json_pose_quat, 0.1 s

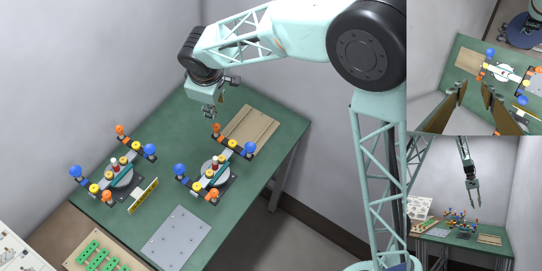R 690 -199 299, 7 -28 -96, -26 92 -29, 44. Base. Camera 240 432 1312, 34 -43 -84, -80 -60 -1
{"arm": {"position": [0.690, -0.199, 0.299], "rotation": [0.018, -0.133, 0.980, -0.146], "gripper": 0.044}, "base": [0.000, 0.000, 0.000]}

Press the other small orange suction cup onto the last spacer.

{"done": true}
